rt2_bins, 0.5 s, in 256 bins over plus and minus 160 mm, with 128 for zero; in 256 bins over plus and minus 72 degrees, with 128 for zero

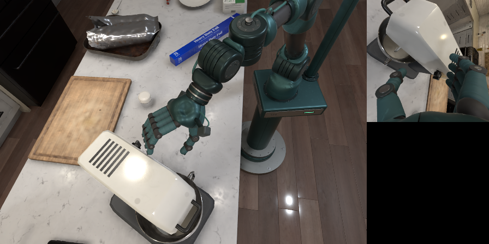R 530 -522 1265, 47 -58 -67, 3 -75 67, 93, tips 0 -59 145, 35 53 147, 12 53 147, -12 52 147, -35 52 147. Camera 781 -426 1790, -51 -8 -85, 1 99 -10

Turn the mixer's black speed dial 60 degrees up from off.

0 106 108 122 137 106 102 88 128 129 128 128 124 128 128 128 127 128 124 128 128 129 127
